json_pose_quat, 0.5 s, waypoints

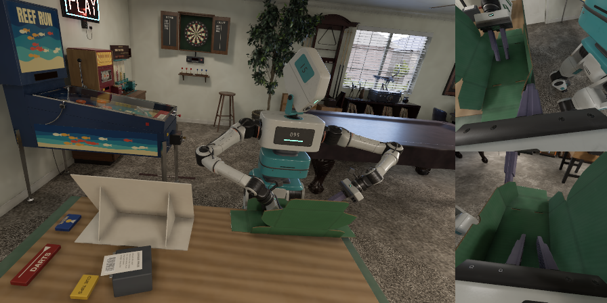R 458 -35 849, -1 73 -68, 100 1 1, 30. L 353 147 883, -1 -72 -69, -100 2 0, 0. Base. Camera 1368 -394 1548, -92 4 -38, 1 100 9
{"right": {"position": [0.458, -0.035, 0.849], "rotation": [0.281, -0.644, -0.654, -0.281], "gripper": 0.030}, "left": {"position": [0.353, 0.147, 0.883], "rotation": [0.281, 0.645, -0.655, 0.275], "gripper": 0.000}, "base": [0.000, 0.000, 0.000]}

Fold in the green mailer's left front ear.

{"right": {"position": [0.456, -0.037, 0.835], "rotation": [0.275, -0.647, -0.658, -0.270]}, "left": {"position": [0.397, 0.090, 0.881], "rotation": [0.317, 0.640, -0.618, 0.328]}}
